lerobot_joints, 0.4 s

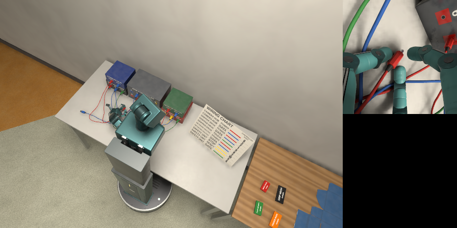R joints -78 6 100 -21 -65 122, 319 385 821, 83 1 -56, 29 -86 42, 24, tips 0 -21 152, 18 10 152, -17 10 152. Torso joints 643. Base. Camera -345 -269 2449, 44 16 -88, 47 -88 8
{"j1.pos": -78.1, "j2.pos": 5.6, "j3.pos": 100.4, "j4.pos": -20.9, "j5.pos": -64.8, "j6.pos": 121.8, "grip.pos": 16, "thumb_x.pos": 0.0, "thumb_y.pos": -21.1, "thumb_z.pos": 152.2, "index_x.pos": 17.9, "index_y.pos": 10.3, "index_z.pos": 152.3, "middle_x.pos": -16.7, "middle_y.pos": 9.6, "middle_z.pos": 151.7, "t1.pos": 642.9, "forward.pos": 0.0, "left.pos": 0.0, "turn_left.pos": 0.0}

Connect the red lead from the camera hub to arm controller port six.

{"j1.pos": -78.1, "j2.pos": 5.6, "j3.pos": 100.0, "j4.pos": -20.8, "j5.pos": -64.5, "j6.pos": 122.0, "grip.pos": 14, "thumb_x.pos": 0.0, "thumb_y.pos": -17.0, "thumb_z.pos": 152.1, "index_x.pos": 14.9, "index_y.pos": 8.8, "index_z.pos": 152.3, "middle_x.pos": -14.9, "middle_y.pos": 9.0, "middle_z.pos": 152.7, "t1.pos": 642.5, "forward.pos": 0.0, "left.pos": 0.0, "turn_left.pos": 0.0}
